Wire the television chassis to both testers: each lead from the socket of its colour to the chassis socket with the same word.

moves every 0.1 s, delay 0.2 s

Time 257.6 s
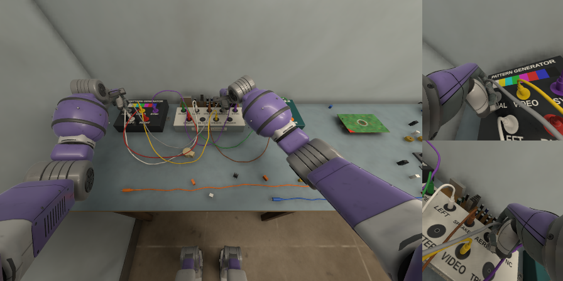C555 R516615375494599508486491599001t517535606i518557608m506545562r490543556e562576284 L402615376505599509536507407001t518464606i519443608m506455562r490457556e418578275 E500555

R501506499t502514492i503486491 L500508499i506524481
R501507499t502517491i503484490 L500508499
Rt503519489i504482488 L500508499
Rt503522487i504480486
Rt504524484i505478483
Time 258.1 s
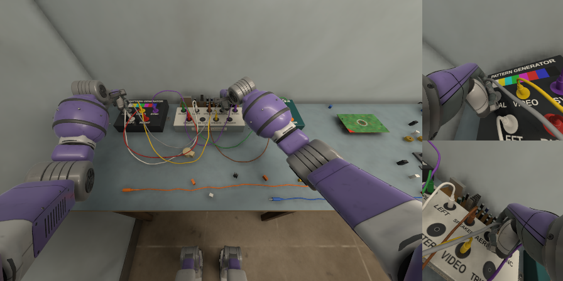C555 R516616375494599509486490598001t517535606i519557608m506545562r490543556e562577284 L402616376505599510536508407000t518464606i518443608m506455562r490457556e418578275 E500555

Rt504526482i505476481
Ri506476481
L500508499
L500510499
R500504500
hold
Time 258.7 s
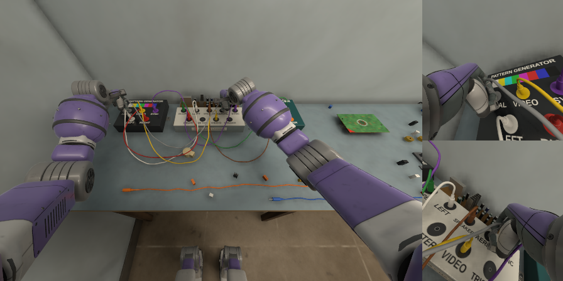C555 R516617375494599509486490599000t517536606i518557608m506545562r490543556e562577283 L402616376505599510536508407000t518464606i518443608m506455562r490457556e418578275 E500555

hold
R500502500t504523484i505478483m500499501 L500505499t501486493i503514492
R499501500t503513492i503488491m500499505r500499504 L500501499t500500501i500501500
R500500500t501499500i500502498m500499508r500499505 L500500499t500501500i500499500
R500499500t501494502i499507499m500501508r500497507 L501499499499500500500t500502500i500498500
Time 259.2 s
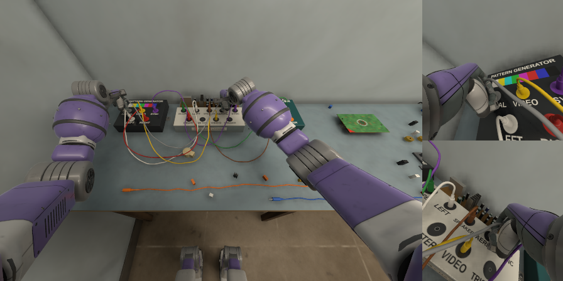C555 R516616375494599508486491599000t517536606i518557608m506544564r490542557e562577283 L402616376505599510536507407001t518465606i518443608m506455562r490457556e418578275 E500555

R499493500498500497500t501492503i499508500m500500506r500498507 L501493500497499504500t500502499i500498499
R497487501497501495500t500492502i499507500m500499504r500499505 L500488501496499507500t500503500i499498500
R497489501498501496500t500498499i500502500m500499503 L500489501497499506500t500505500i499494499m500501504r500501504
R499495501499500498500i500499500 Li499495500m500502507r500501505
R500500500 L500500500t500501500i500497500m500502508r500501505
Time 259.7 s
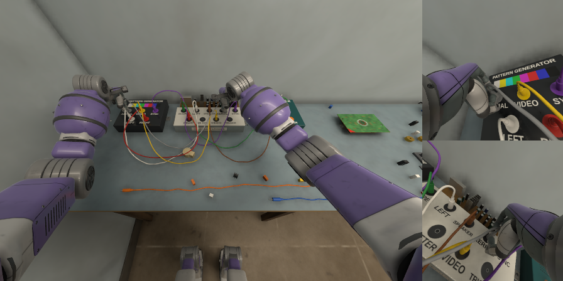C555 R516613375499600505486495599012t518528607i518566607m506543574r490540566e561574285 L402612375498600505537505407008t518470606i518437608m506456564r490458558e419577276 E500555

R500500500 Lt499500500m500500507r500501505
Lm500499505r500501505
hold
R500501500 Lm500500502r500501503
hold
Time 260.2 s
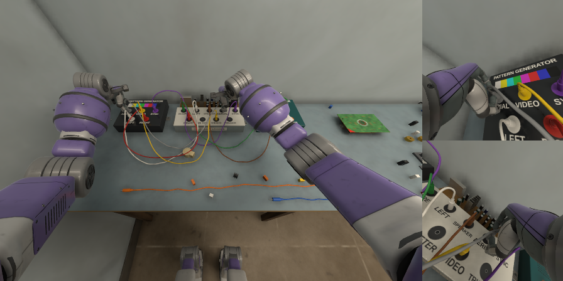C555 R516613375499600505486495599010t518529607i518564608m506544574r490540566e561574286 L402612375498600505537505407010t517471606i518436608m506456573r490459565e419576277 E500555

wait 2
R502500500t500505500i501495500 Lt500495500i500505500
R503500500 L501500500500501499500
Li500506500
Ri500495500 Li501506500
R500500500t500501500i500495500 Lt500499500i501506500
Rt500502500i500495500 Lt500499500i501506499
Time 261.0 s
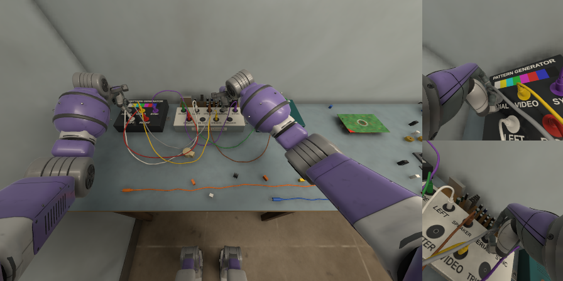C555 R516613375499600505486495599003t518534607i519560608m506544574r490540566e561574286 L402612375499600505536505407002t517466606i518441608m506457574r490460566e419576277 E500555

R500501501t500503500i501495500 L499501500t500498500i500501499
R499502501t500499499i500499499 L499503500t501493496i502508495m500500499r500500499
R499504500t501508494i502491494m500500498r500500499 L499506500t502484490i503516488m500500497r500500497
R500507499t502517488i503484488m500500497r500500497 L499508500t503478485i505522482
R500509499t503524484i505479484 L500511499i504523482m500500497r500500497
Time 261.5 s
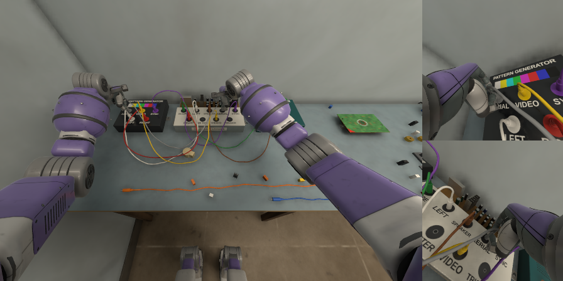C555 R516613375499600505486495599001t518534606i519555608m506544574r490540566e561574286 L401612376498600505536506407000t518464605i520444608m506457573r490460565e419576277 E500555

R501511498t503523485m500500497r500500497 L501513498t503478486m500500497r500500497
R501513498t503524485m500500497r500500497 L501515498m500500497
R502513499m500500497 L501516498498500500500m500500497r500500497
R502514499m500500497r500500497 L501517497
R501514499 L501517497m500500497r500499497
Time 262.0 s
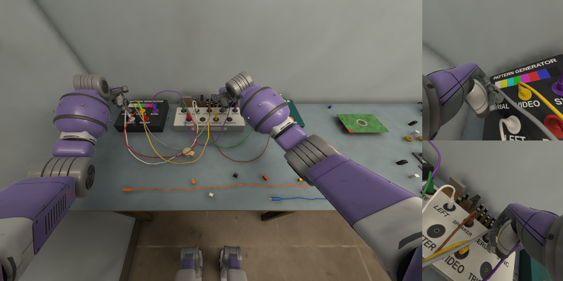C555 R516614376498600506486493599000t518534606i519556607m507544569r490540561e561575286 L401613376498600507536507407000t517463605i519444608m506456569r490460561e419577277 E500555

Ri505478484m500500497r500501497 L502514498
hold
Rm500500497r500501498 Lm500499497r500499498
hold
Rm500501498r500501499 L502513498
R501509499 L501509499m500499499r500498499
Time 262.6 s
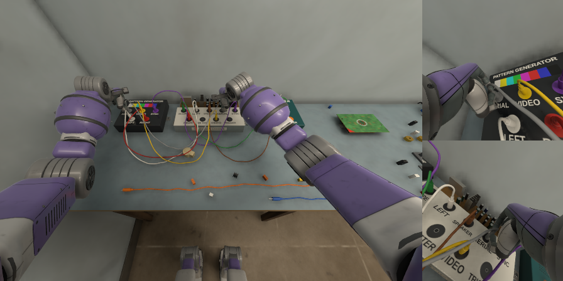C555 R516614376498600507486493599000t517535606i519556607m507544564r490541557e561575286 L401614376498600507536507407000t517463605i519444608m506456564r490458557e419577277 E500555

R500504500 L500504500
R500501500r500501499 L500501500
R500499500 L500499500
L500498500
hold
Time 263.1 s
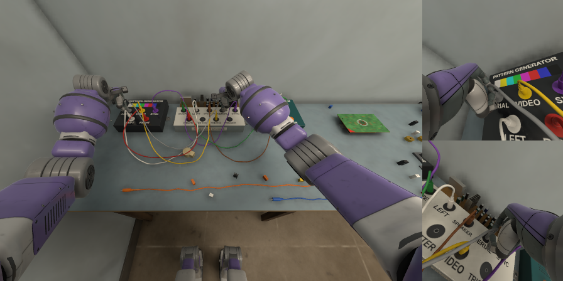C555 R516614375499600505486495599001t517535607i519556608m507545563r490543556e561575285 L401613375498600505536505407000t517463605i519444609m506455563r490456556e419576276 E500555

hold
Rt503519488i504483488 Lt504478485i506524481
R500501500t501507496i501494496 L500500500t503483490i504518486m500501503r500501502
Rt500499500i500501500 Lt501496498i501504494m500502507r500501505
Rt500498500 Lt501505501i500493498m500501506r500503508
Rt500497500i500502500 Lt501507501i499492498m500500504r500501507
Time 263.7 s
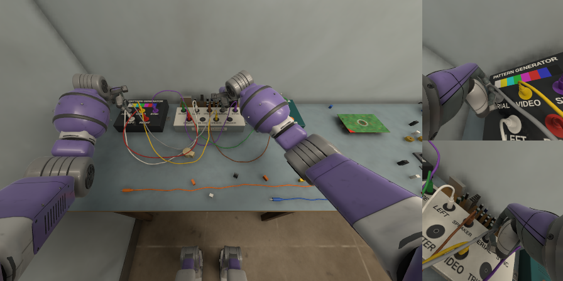C555 R516614375499600505486495599001t517534607i519556608m507545563r490543556e561575285 L401613375498600505536505407000t517463606i518445609m506456565r490457558e419576277 E500555

R502500500t500497500i500503500 L499500499t501508502i499490501m500500502r500501505
R511492502t500495500i499507500m500499504r500499504 L492496496t500504500i499496500m500500502r500501503
R520482503t500498500m500498507r500499505 L485489494t500500499i500499500m500500505
R522466502m500498508r500499505 L484477493t500499499i500501500
R520457497500500498500m500500506r500499505 L488467493m500500502
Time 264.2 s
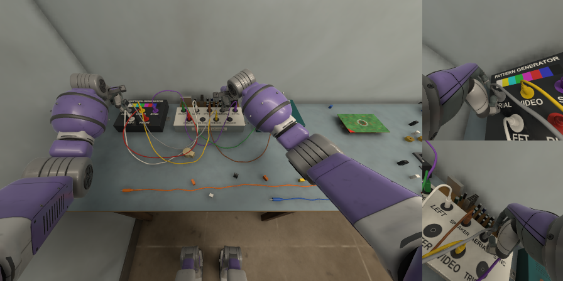C555 R520610376499600505486495599009t517529607i518562608m507544567r490542559e563573286 L398611374498600505536505407009t518470607i518436607m506456571r490460566e417576276 E500555

R525460486500501494500t500501499i500500499m500501504r500499505 L493462488499501503500m500500501
R533473475500502490500m500501503r500499504e532494493 L500465481498502506500
R540485467500502488500 L507475470497503510500
R541492463500502487500r500499501 L513486463496504512500
R541497462499502486500 L516493460496505514500
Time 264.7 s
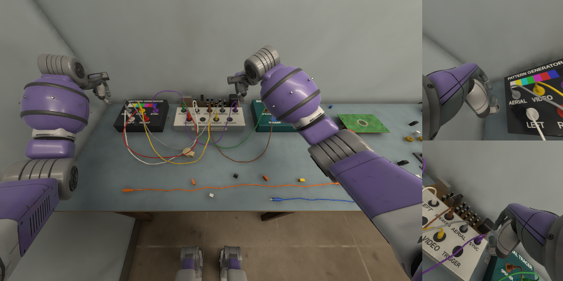C555 R537593365513599506487495599008t517531606i518563608m507544574r490541565e577570283 L396594364488599503533507406008t518469606i518436608m507457574r490460566e411575272 E500555

R541497462499502486500 L517496459495505515500
R541497462499502486500 L517497459495505514500
R542497462500502486500 L517498459495505514500
R542499462500503486500 L517500458496505514500
R541501463500503487500 L517502458496504513500
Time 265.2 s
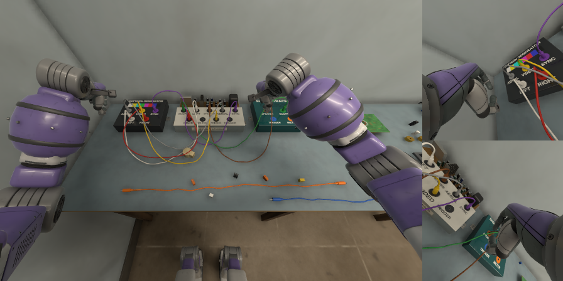C555 R557591348535594506490498599008t517531606i518563608m507544574r490540566e595570271 L403591345466594499523508403008t518469606i518437608m507456574r490460566e405581258 E500555

R541504463500502487500 L517505458495504513500
R541507463500502488500 L516508458495504512500
R542510463499502489500e533481462 L516512458496504512500
R541513464499502490500e531477461 L515515459496503511500
R541517464500502490500e529474460 L515518460496503510500
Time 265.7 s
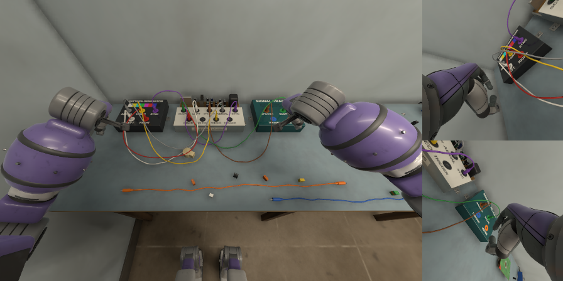C555 R581594326555583504493499600008t517531606i518563608m507544574r490540566e611564254 L411594321444583497513506401008t518469606i518437608m507456574r490460566e401584244 E500555

R539519465500501491500 L515520462497503509500e494501475
R539520465500501491500 L515521462497503509500e495500475
R539520465500502492500 L514521462497502509500
R539521465500502492500 L514522462497502509500
R539520465500501492500 L514522463497503509500
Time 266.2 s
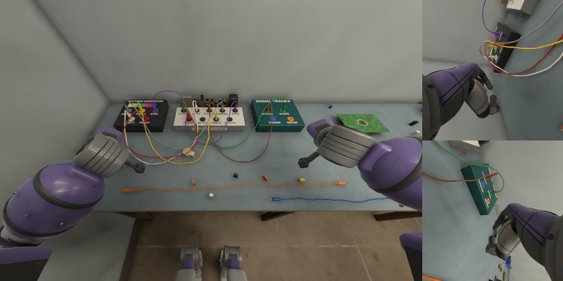C555 R599602310567574503495499600008t517531606i518563608m507544574r490540566e623548235 L417603303432573497508503400008t518469606i518437608m507456574r490460566e398584231 E500555

R540520465500501491500 L513524464497503508500e509507470
R539521466500502491500 L512526468498502507500e517512464
R533528471500502493500 L509531475498501506500e519512466
R525535477500501495500 L506532484498501504500e513507476
R514535487 L503529493499501502500
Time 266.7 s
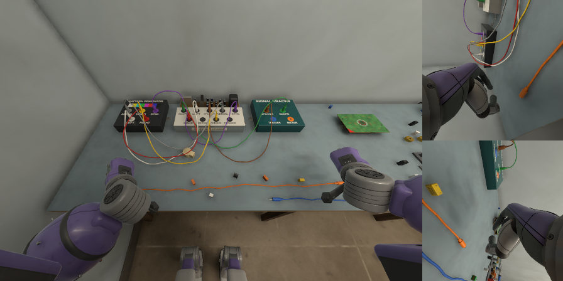C555 R619613293577564502498500600008t517531606i518563608m507544574r490540566e626534228 L422615287422563498504501400008t518469606i518437608m507456574r490460566e404588215 E500555

R505528495 L501521498
R501517499500500499500 L500512500
R500507500 L500505500
hold
hold
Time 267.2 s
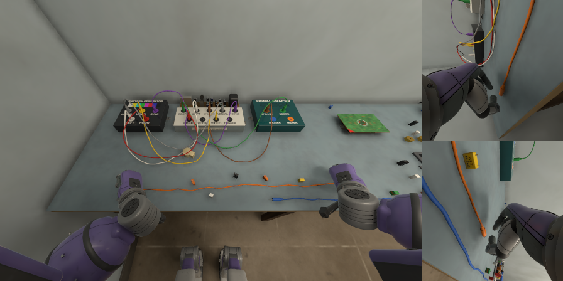C555 R623625289579561502498500600008t517531606i518563608m507544574r490540566e625541227 L423624284421561498503500400008t518469606i518437608m507456574r490460566e406589211 E500555

R500507500 L500507501
R499514501 L500514501
R499517500 L500517500
R500514500 L500514500
R500508500 L500508500
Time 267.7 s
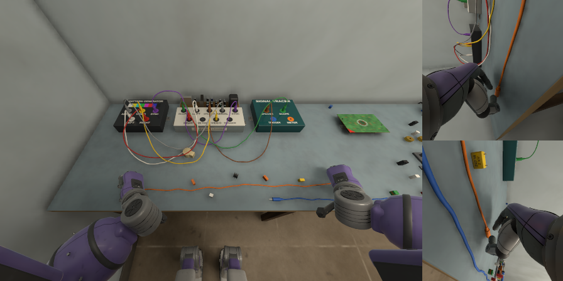C555 R623630289579561502498500600008t517531606i518563608m507544574r490540566e624546227 L423630285421561498503500400008t518469606i518437608m507456574r490460566e407590211 E500555

R500504500
Rt501500501
R499502500499500501500
Ri500500501 Lt501500501
hold
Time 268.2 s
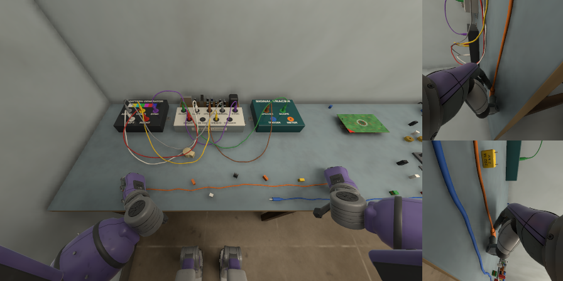C555 R623631289579561502498500600008t517531606i518563607m507544574r490540566e624547227 L423631285421562498503500400008t517469606i518437608m507456574r490460566e407590211 E500555

Rt501502501i500498501 Lt500498501i500503500
Rt501505500i501495500 Lt501496500i501505500
hold
Ri501495500 Lt501497500i501505500
Ri501495500 Li500505500
Rt500499500i500495500 Lt500498500i500505500
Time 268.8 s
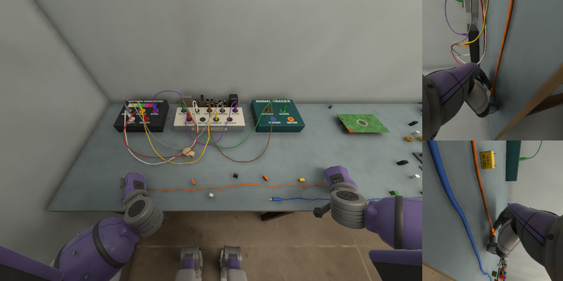C555 R623631290579562502498500600002t517535606i518560608m507544574r490540566e624547227 L423631285421562498503500400003t517466606i518439608m507456574r490460566e407590211 E500555

Rt500499499i500498499 Lt500502500i500501500
Rt501503498i501495497m500500498r500501498 Lt501499499i501503498m500500499r500500499
Rt501507496i501492495m500500497r500500497 Lt501495497i501506496m500500497r500500497
Rt501508496 Lt501492496i502509495
Rt501508496i502491496m500500497r500500497 Lm500500497r500500497
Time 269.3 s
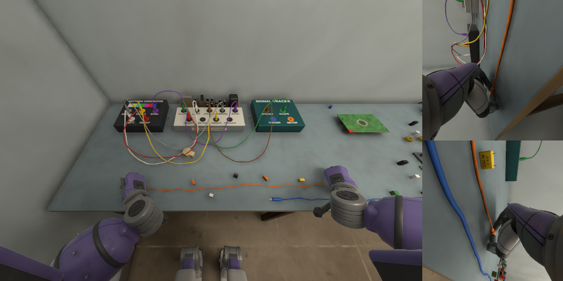C555 R623631290579562502498500600001t517535605i518558607m507544572r490541564e624547227 L423631285421562498503500400001t517465606i518442607m507456573r490460565e407590211 E500555

R500502498m500500497r500500497 Li502509496m500500497r500500497
Rm500500497 L501502499t501492496m500500497
Rm500500497r500501497 Lm500500497r500500497
R500502498m500500497 L501502499m500500497r500499497
R500499499 L501499499
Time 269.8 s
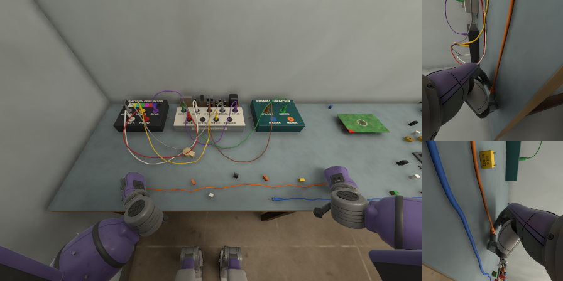C555 R623631290579562502498500600000t517536605i519558608m507544568r490540560e624547227 L423631285421562498503501400000t517465605i519442607m507456568r490460560e407590211 E500555

R500493499500500500500m500500497r500501497 L501493499500500500500m500500497r500499498
R498482499502500500500 L502482500503500500500
R496471500503500500500t501505498i500493497m500501497 L504471500506500500500t501495498i500506497m500500497r500499498e496497501
R496462502504500500500t501503499i500496498r500501499 L504462502508500500500t501498499i500504498m500499498e496498504
R496457506505500499500 L504458508509500500500r500499499e503503502
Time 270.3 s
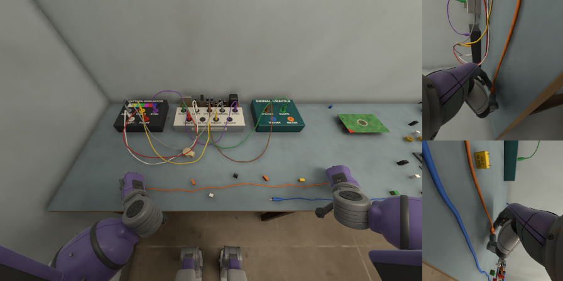C555 R622626289578562503498498600000t517535606i519558608m507544564r490542556e625541227 L424626285421562500503503400000t517465606i519442608m507456565r490459557e406589210 E500555

R498459512505500499500r500501500 L502462518509500500500r500499500e512509504
R499468518504500500500 L500472525508499501500t500496498i501505498r500499500e513510511
R500483514m500500501 L500486519505500501500i500504498e507506512
R500494506 L500495509
hold
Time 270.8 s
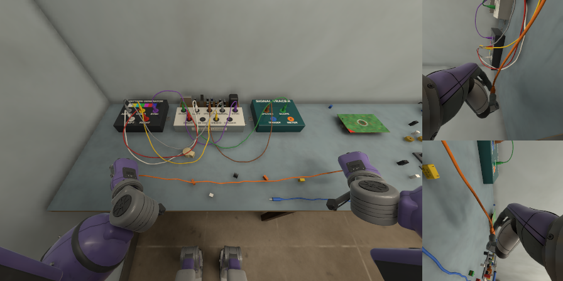C555 R621607295579561507498491600002t518535606i519558608m507545563r490543556e627530228 L425608293421561509503518402001t518465606i519443608m507455563r490457556e410592214 E500555

Lm500500501
hold
hold
hold
hold
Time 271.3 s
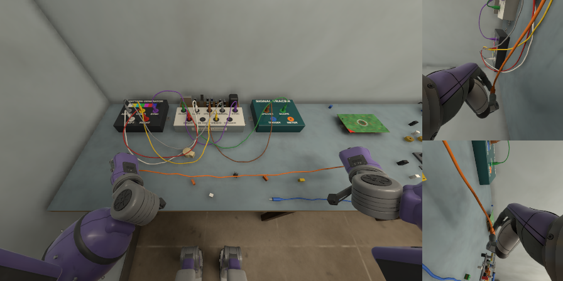C555 R621607295579561507498491600002t518535606i519558608m507545564r490543556e627530228 L425608293421561509503518402001t518465606i518443608m507455564r490457556e409592214 E500555

R500494513499499502500 L500495512501500498500
R501488526496498505500 L500488526503500495500
R501482538492495509500t500504498i501496498 L504482539505500491500
R501479544489493513500 L509479545507500487500
R501479544488493516500t500505498i501495497 L517479545508500484500e520511541
R500481542489494519500t500506497i501494496m500500499 L522480545508500482500e524509542
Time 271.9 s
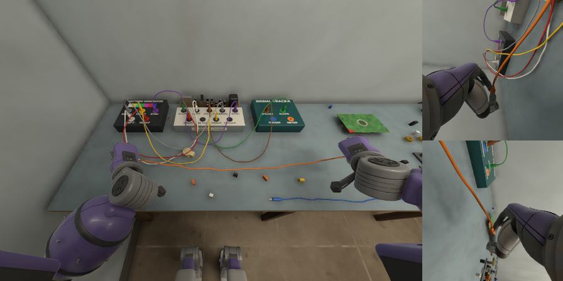C555 R621602306573568506494499600002t518535606i519558608m507545564r490543556e627528229 L427603305427567512505522403001t518465606i518443608m507455564r490457556e414596225 E500555

R498485543492497521500t500507497i501493496 L524485546505499479500m500500499e529507545
R497490545496502523500t500508496i501492496 L524490548501499477500e532503547
R495499544500507524500t500509496i501491495 L522497548496500476500t500494497i501505497
R495503543503511524500t501506498i501494497e486538531 L521500548493500475500i501506497
R495508541504514522500t500505498i501495497 L519505545491500476500t500493496i501507496
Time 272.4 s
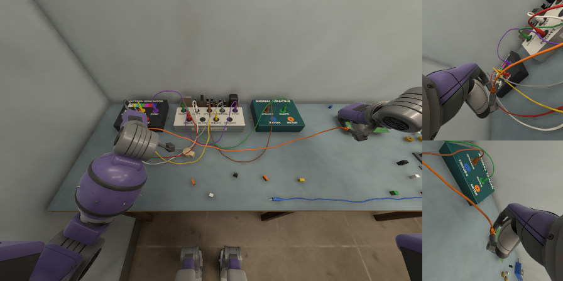C555 R620595329544590498489508599002t518535606i519557608m507545563r490543556e624543237 L439596329454588516516525405001t518465606i518443608m507455563r490457556e429599249 E500555

R496511538504514522500t500504498 L518510542491500476500t501492496i502508496e516487538
R495523532504513521500t500505498 L515522536493501477500t501491496e505490524
R496534524504510519500t500506497i501494496 L511533527496500479500i502509496e504497508
R496544514503506515500t501507497i502493496 L508543515499500484500i501509495e500504492
R497547505503503511500t501508496i502492495 L506548506501500488500e496508482
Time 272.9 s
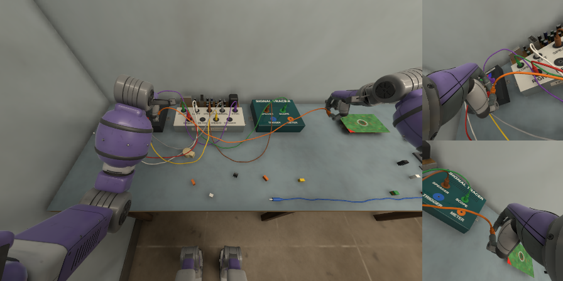C555 R615604349502600499511501599002t517535606i518558608m507545563r490543556e615558251 L451604351498600501521502402001t518465606i520443608m507455563r490457556e437594264 E500555

R494546501502501508500t501509496i502491495 L505547500502500492500e492509480
R492538499t501508496i501492495 L507540499501500495500e498508484
R489522499500500499500i501491495 L510525499500500501500e504504493
R488510500499500495500t500505497i500494496 L512511499499500505500t500493497i501506497r500500499
R489503500499500493500t500503499i500496498 L511504499499500507500t500496498i501504498
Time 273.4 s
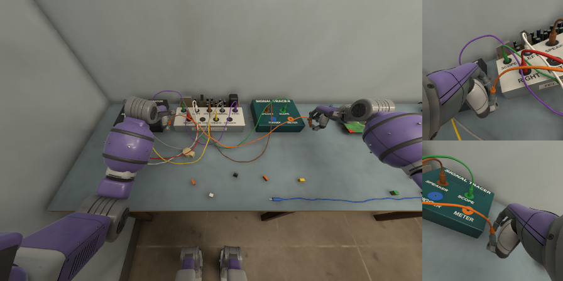C555 R612624351490599501513500599001t518535606i519558608m507545563r490543556e610566252 L455624353510599502521499402001t518465606i518443608m507455563r490457556e437597258 E500555

R491503500499500493500 L508503499499500506500e501498505
R494502500500500496500t501504498i501495498 L505502500499500504500t501495498i501505497e498498504
Rt501505498i501494497 Lt502494498i501507497
Rt502506497 Lt502493497i501507496
Rt502507497i501492496 Li502508496
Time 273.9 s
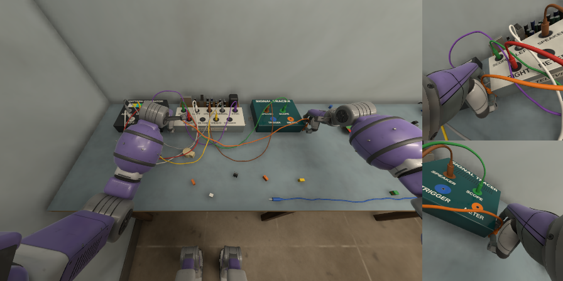C555 R609625351498600500514500599001t516535606i518558608m507545563r490543556e610567252 L458625353502600500522500402001t516465606i518442608m507455563r490457555e438596260 E500555

R499500499t502510495i502490494 L501500498t503490495i502511494r500500501
R506495493t503514492i503486491 L494495493t503486492i503514491
R513487487 L487487487500501500500t503485492i503515490
R512469485500501500500t503513493i503487492 L488470484501502500500t502486493i503513492
R505453485501502500500t501509496i501491496 L495455484501504500500t502491496i502509495r500500499
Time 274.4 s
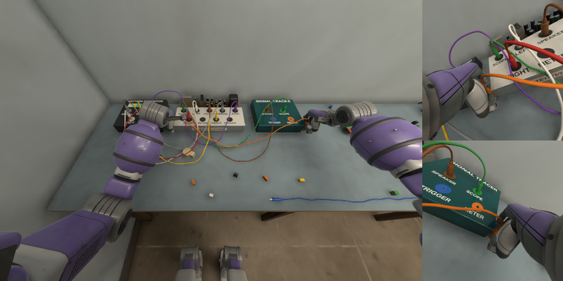C555 R610624349498600500514500599001t517535606i519557608m507545563r490543556e612565249 L456624351502600500521500402001t517465606i518443608m507455563r490457556e435597258 E500555

R500445486501502500500t501508496i501493496 L502446486500505500500t502492497i502508496
R498444485501503501500t501509495i502491495 L505443485500505500500t502491496i502510495
R493450482502504501500t501511494i502490494 L514449482502506499500t502489494i502511493
R489455478504504501500t502513493i503488493e517462477 L523455478504508499500t502488493i502513492
R483468474506505502500t502514492i503487492e516456474 L536467475506510499500t502486492i503514491
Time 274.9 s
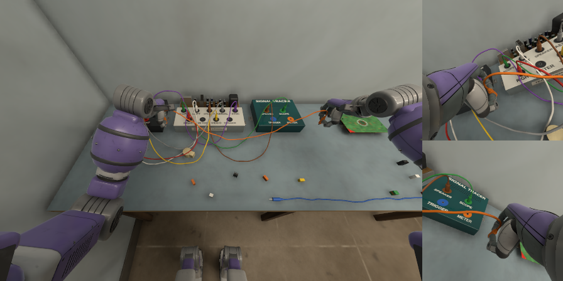C555 R611597340498600503519497598001t517535606i518557608m507545563r490543556e621552241 L457597342503600503513503401000t518465606i519443608m507455563r490457555e432594261 E500555

R479479474508506502500t502515491i503486491e513448476 L544479474507511500500t502485491i503515490
R474491476508506502500 L551491476507511500500
R473496482507505502500 L552496482507512499500t501486493i503514492e514505496
R477501500503505503500 L546500501503511499500t501485492i503514491e505496511
R482503520500505502500 L537502520499510499500i504515490e501486526
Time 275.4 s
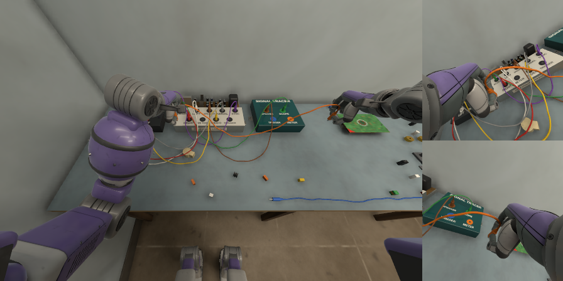C555 R601587330497599515527486595001t517535606i519557608m507545563r490543556e626530230 L476587331505599513496514401000t518465606i518443608m507455563r490457555e439596261 E500555

R488507539496505502500t502514493i502487492 L525506539495508499500t502485491i503515490e498478535
R493511550493503501500t502512494i502488493 L513511549493505499500e502477533
R494520551493501500500t501510495i501490494 L504520551493503499500e502480526
R496530543495500500500t502512494i500488493 L502531544e499487516
R500538534t503513493i500487492 L500539535498500499500e496493508
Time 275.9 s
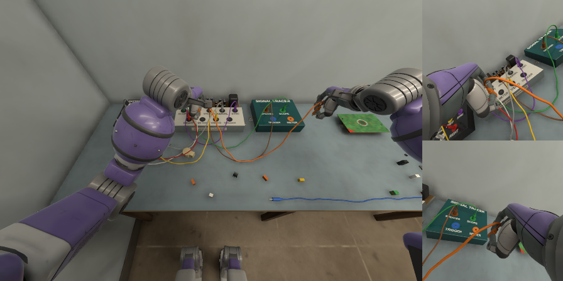C555 R595590345495599511534491594000t517536606i522557608m507545563r490543556e615559249 L491591345507599507483508402000t517464606i519443608m507455563r490457555e440587275 E500555

R501542529t503515492i503486491 L499543531
R502539520t502515491 L498538522
R502533511 L499533512501500499500
R502522503 L498521504
R501510500t502513493i503488492 Lt502488494i502513492
